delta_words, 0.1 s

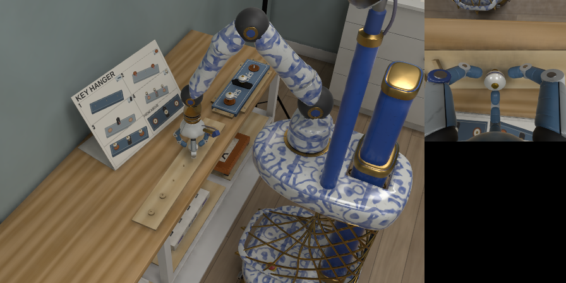R -60 1237 1175, -1 100 0, -82 -1 -57, 50, tips 0 -33 134, 28 16 134, -29 17 134. Base. Camera 1265, 1 71 70, 100 -1 0

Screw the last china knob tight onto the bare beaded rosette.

R right 0 close 18t500511499i491495499m510494499
